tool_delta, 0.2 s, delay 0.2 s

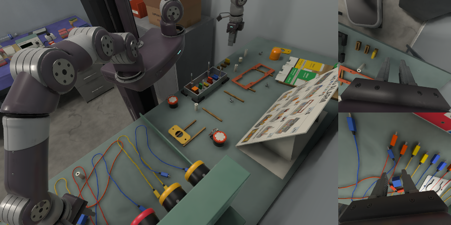R -327 552 72, 0 100 0, -30 0 -95, 39. L 307 518 955, 0 100 0, 58 0 82, 27. Base. Camera 618, -10 75 65, 99 13 0

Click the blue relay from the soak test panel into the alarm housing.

R456499517499500489500 L501500500 B500500500
